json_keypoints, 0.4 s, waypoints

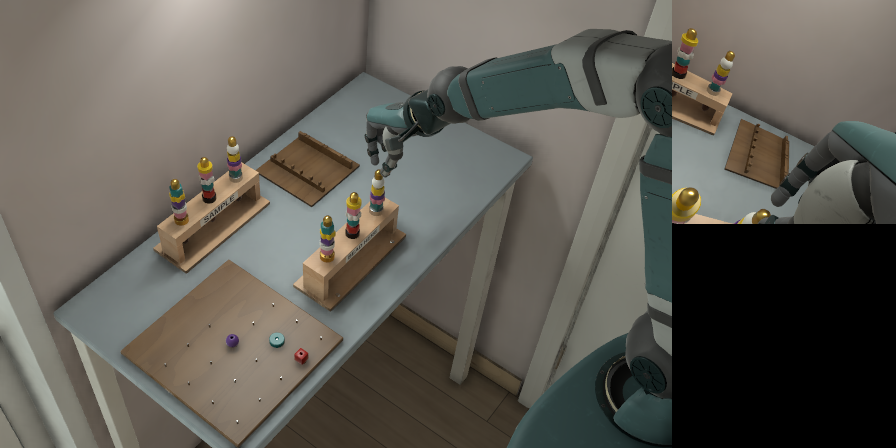R 583 -4 182, 2 9 -100, 99 -17 0, 5, tips 15 32 124, 15 61 125, 6 43 73. Base. Camera -91 673 1090, 51 -44 -74, -64 -76 2
{"arm": {"points": [580.8, -15.4, 301.7, 570.5, -2.2, 182.3, 595.3, -6.5, 182.3], "thumb": [14.8, 32.0, 124.4], "index": [15.4, 61.0, 125.5], "middle": [6.0, 43.3, 73.1]}, "base": [0.0, 0.0, 0.000]}

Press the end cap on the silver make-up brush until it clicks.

{"arm": {"points": [580.8, -15.3, 286.3, 567.8, -1.6, 166.9, 597.8, -6.8, 166.9], "thumb": [14.9, 29.6, 124.5], "index": [14.7, 64.8, 125.4], "middle": [5.7, 43.3, 73.8]}, "base": [-0.3, 0.0, 0.000]}
